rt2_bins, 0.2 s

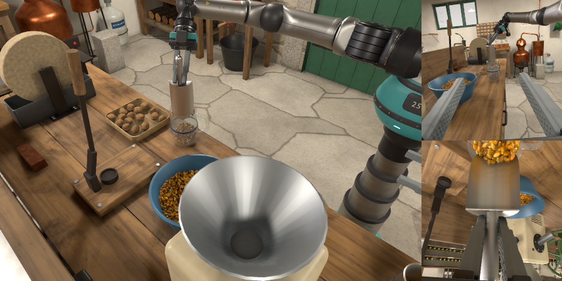R 363 -571 262, 59 40 -70, -57 82 -1, 17. L 258 48 240, 13 -99 7, -99 -13 1, 80. Camera 872 42 723, -54 -52 -67, -68 73 -1

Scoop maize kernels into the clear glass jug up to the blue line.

0 121 121 130 143 113 120 255 128 128 128 128 128 128 0
